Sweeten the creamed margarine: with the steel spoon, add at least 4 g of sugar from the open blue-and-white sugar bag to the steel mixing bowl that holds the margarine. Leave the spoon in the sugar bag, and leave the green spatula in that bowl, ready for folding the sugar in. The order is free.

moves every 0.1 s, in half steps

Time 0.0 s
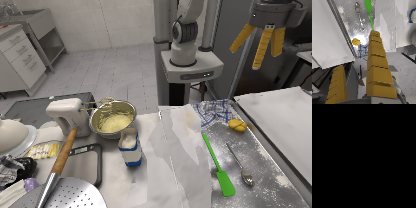C542 R570557360500600500401500487101e545484420

R499500499500500500493
R499516493500492500500
R500542480500482500479
R500574466500468500500
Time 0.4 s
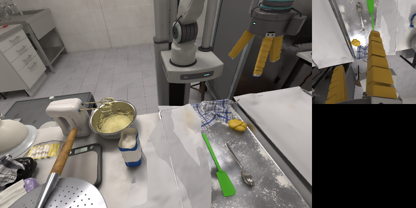C542 R571563357500600500402500478100e546485418

R501598456500456500466
R503610452500450500500
R503614449499450499461
R504614448499448499500
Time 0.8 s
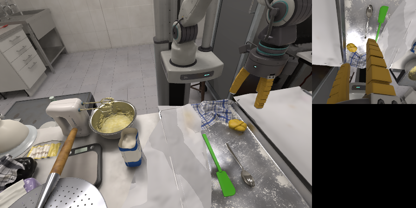C542 R572587347500600501417500445072e550494404

R504614448499448499464
R503614449499448499500
R503614449499448499472
R503610452499452499500
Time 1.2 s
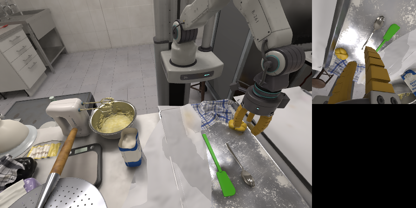C542 R573611336500600501444501417038e554510389

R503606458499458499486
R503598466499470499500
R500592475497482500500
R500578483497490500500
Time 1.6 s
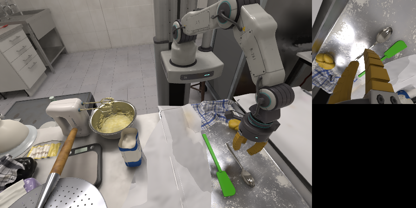C542 R573632329500600501461501408030e557528378

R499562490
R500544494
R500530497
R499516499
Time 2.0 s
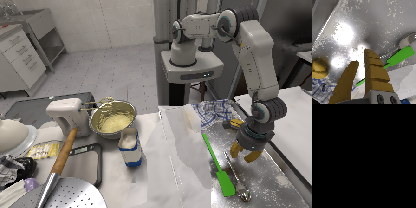C542 R573641328500600501462500407030e558536375

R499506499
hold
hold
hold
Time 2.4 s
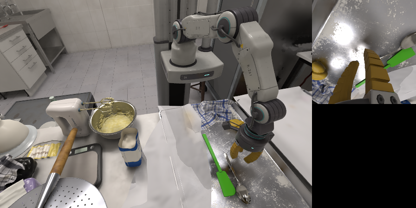C542 R573642328500600500462500408030e558537375

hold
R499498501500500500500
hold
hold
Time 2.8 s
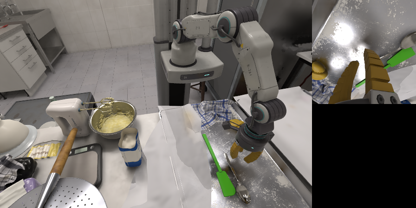C542 R573642328500600500462500408030e558537375

R497498500
hold
R493500493500502500500
R486500483500504500500
R477502469500506500500
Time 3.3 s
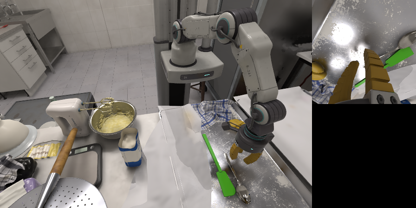C542 R572642326500600500461500408030e557538375

R472502458500508500500
R470506453499508499500
R473514459499506499500
R482518473500504500500
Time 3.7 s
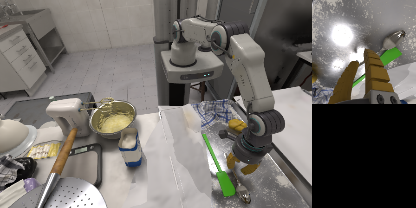C542 R567643317500600500456500410030e553546371

R491520489
R497518497
R499512501
R499506501
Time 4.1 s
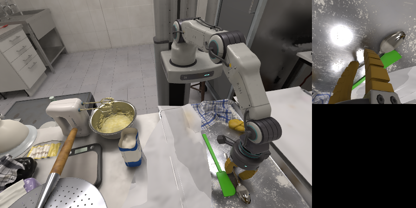C542 R566647316500600501455500411030e552551370

hold
hold
hold
hold
R500502500
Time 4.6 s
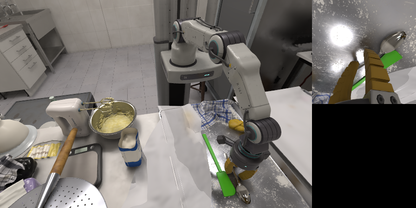C542 R566647316500600500455500411030e552551370

R500506500
R499508501
R497508500
R497510500
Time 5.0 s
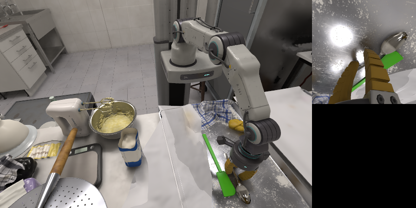C542 R566648315500600500455500411030e552552370

R497500500
hold
hold
R499500501
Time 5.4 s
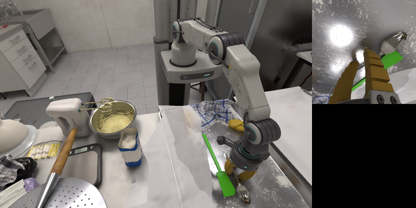C542 R566648315500600500455500411030e552552370

hold
hold
hold
hold
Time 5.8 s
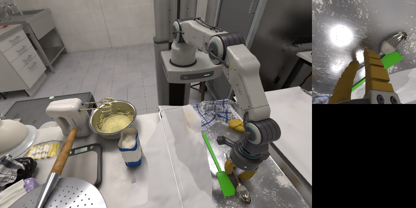C542 R566648315500600500455500411030e552552370

hold
hold
hold
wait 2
R499498501
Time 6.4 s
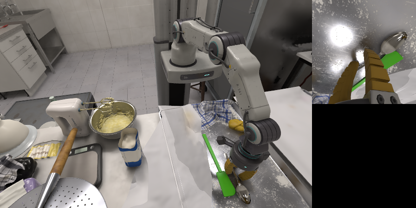C542 R566648315500600500455500411030e552552370

hold
hold
hold
hold
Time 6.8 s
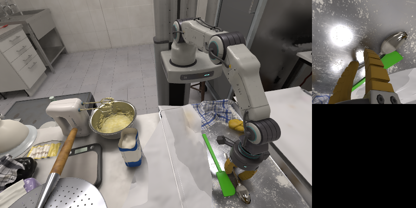C542 R566648316500600500455500411030e552552370

R504498501
R510498501500498500500
R514498500
R513498501500496500500
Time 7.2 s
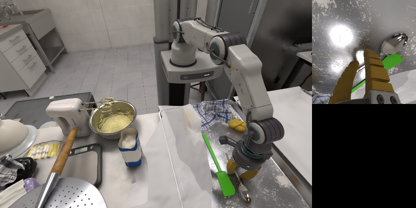C542 R568648315500600500456500410030e553553371

R508500503
hold
hold
R497500500500500500470
hold
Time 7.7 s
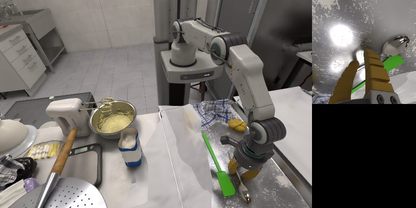C542 R569648316500600500457500410030e554553371

hold
R499498501
hold
hold
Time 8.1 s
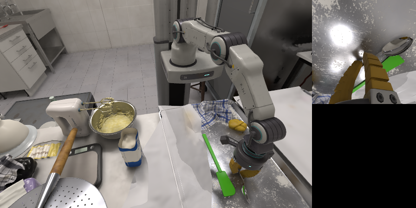C542 R569648316500600500457500410008e554553371

hold
hold
hold
hold
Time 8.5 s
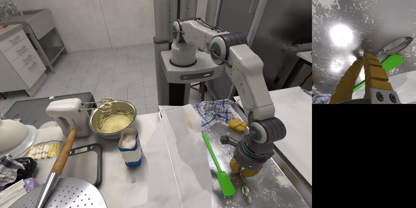C542 R569648316500600500457500410006e554553371

hold
R499490501
R499480501
R499474499
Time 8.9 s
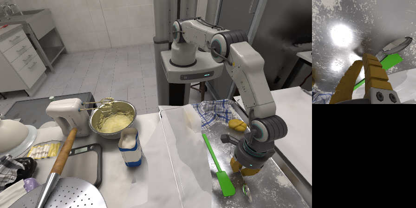C542 R569646316500600500457500410005e554551371

R499476499
R497486500
R499494501
hold
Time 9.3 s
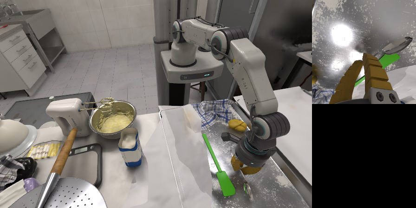C542 R569643316500600500457500410005e554549371

hold
hold
hold
hold
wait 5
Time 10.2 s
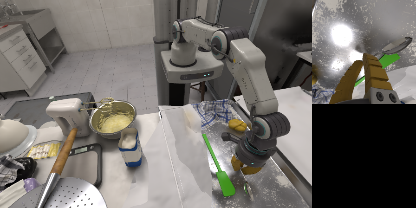C542 R569643316500600500457500410005e554549371

hold
hold
hold
hold
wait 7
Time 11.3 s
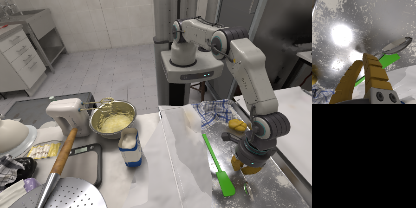C542 R569643316500600500457500410005e554549371

hold
hold
hold
hold
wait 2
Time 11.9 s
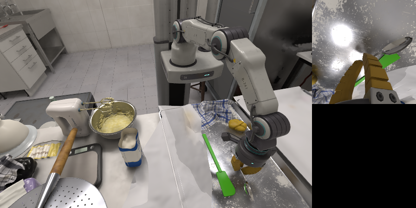C542 R569643316500600500457500410005e554549371

hold
hold
hold
hold
hold
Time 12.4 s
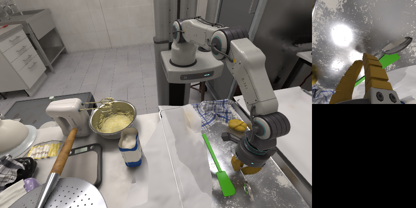C542 R569643316500600500457500410005e554549371

hold
hold
hold
hold
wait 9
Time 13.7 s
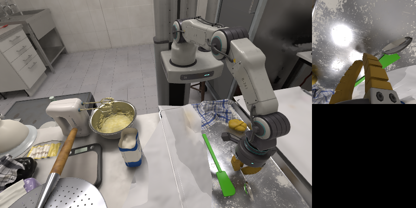C542 R569643316500600500457500410005e554549371

hold
hold
hold
hold
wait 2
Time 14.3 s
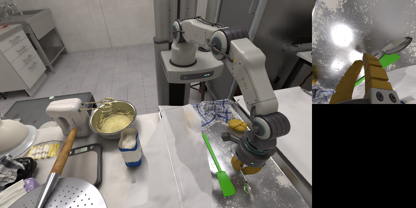C542 R569643316500600500457500410005e554549371

hold
hold
hold
hold
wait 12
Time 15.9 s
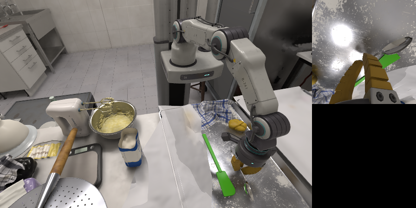C542 R569643316500600500457500410005e554549371

hold
hold
hold
hold
hold
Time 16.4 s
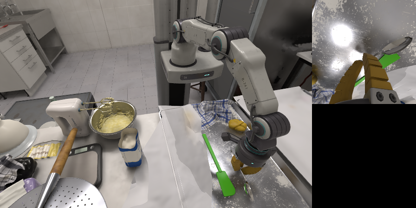C542 R569643316500600500457500410005e554549371

hold
hold
hold
hold
R492478503492512497500
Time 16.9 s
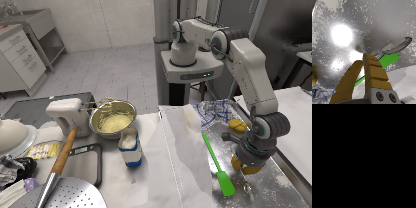C542 R569643316500600500457500410005e554549371

R483454506484524496500
R473428510477534492500
R467414513475542489500
R462408513472550486500
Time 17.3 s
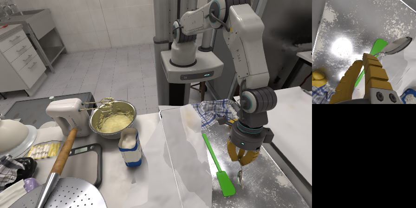C542 R563627318504598481433489427005e550527377

R456414513473552484500
R453428510475552480500
R448440507476554479500
R443452506477554477500
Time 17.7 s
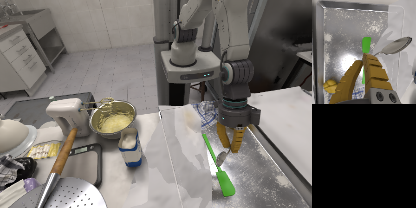C542 R553612320506592460408489461005e543509387

R439460504479554476500
R436468502479554476500
R434472502480552475500
R434474502480552475500
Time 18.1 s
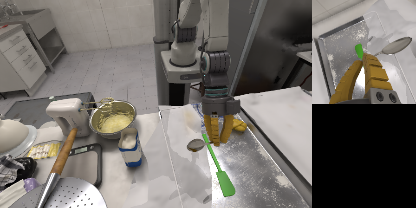C542 R541605320503583445400505501005e537502393

R434474502479552473500
R434474502477550472500
R434474502476550470500
R431474502474550469500
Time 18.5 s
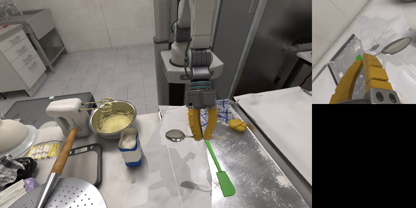C542 R527600321497572431411529534005e531498396

R431472502474548469500
R432472503473546468500
R432472503472544466500
R431472502470544465500
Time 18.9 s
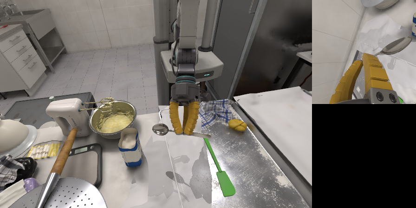C542 R513594321488559420437558551005e525497397

R431472502470542465500
R429474503469540463500
R429472503466538463500
R428472504466536463500
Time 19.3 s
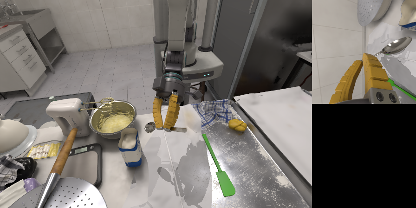C542 R501588321479545413467580550005e519499397

R428472504463534463500
R428472504462532462500
R426472503460530460500
R424474503460528463500
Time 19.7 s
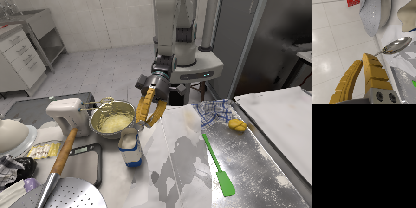C542 R486582322468528410503596529005e512502396

R424482506463524469500
R436496504476518482500
R455510503490510493500
R472514503499506499500
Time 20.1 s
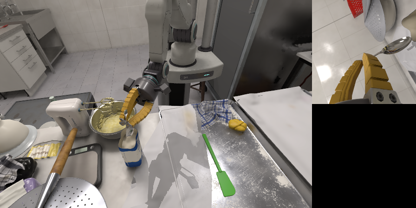C542 R473581323459517410520597509005e505507394

R482510501
R492506500
R497502500
R500500500500500500500
hold
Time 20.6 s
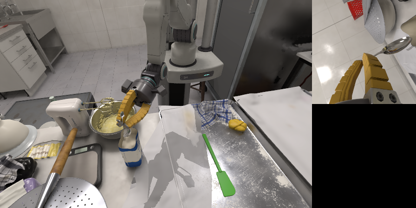C542 R471583323458517411521597509005e504508393

R500500500
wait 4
R500510500
R500522500
R501534499
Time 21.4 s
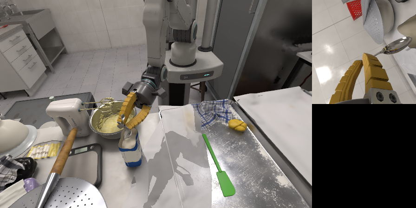C542 R471585323458517411521597509005e503510392

R501540499
R500542500
R500542500
R501536501501500501500
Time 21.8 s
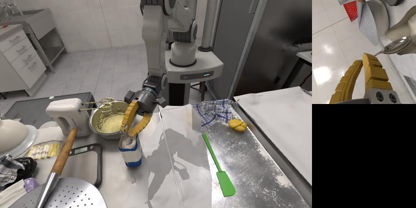C542 R471595323458517411520597509005e501517387

R504530501501498504500
R506524500501498504500
R506522500503498506500
R504520501504498507500
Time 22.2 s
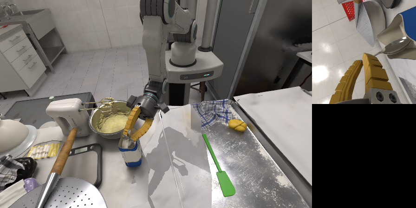C542 R472600323458517411516598511005e500523384

R506520503504498510500
R507516507507496516500
R509514511510496521500
R509512514513496524500
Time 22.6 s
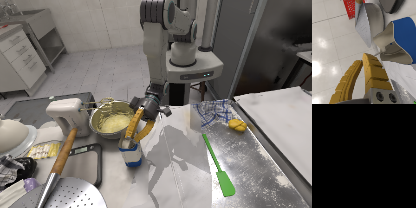C542 R473604325459517411504598518005e500526382

R509506514511494525500
R510496513510494524500
R513488510510494521500
R516484504510494521500
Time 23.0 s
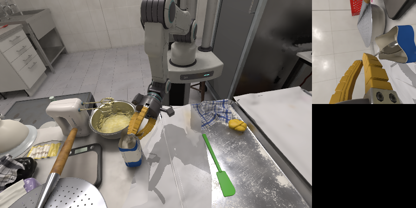C542 R476603327459517410488596524005e500526382

R517484500509492523500
R521492499511490525500
R524498499513490530500
R523502500511490531500
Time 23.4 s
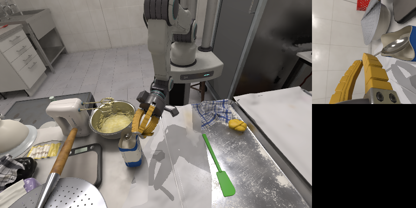C542 R480601327462517409465588531005e503524382

R523506500511490531500
R521508501513490530500
R518508501513490530500
R517508503513490533500
